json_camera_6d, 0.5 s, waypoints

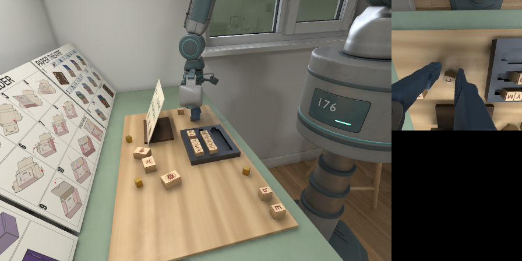R 0 -53 775, 4 86 51, -6 51 -86, 34. Base. Camera 381, -4 -86 -51
{"arm": {"position": [0.000, -0.053, 0.775], "rotation": [0.997, -0.002, -0.076, -0.065, 0.510, -0.858], "gripper": 0.034}, "base": [0.000, 0.000, 0.000]}

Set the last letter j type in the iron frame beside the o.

{"arm": {"position": [0.001, -0.051, 0.779], "rotation": [0.997, 0.003, -0.073, -0.064, 0.511, -0.857], "gripper": 0.034}, "base": [0.000, 0.000, 0.000]}
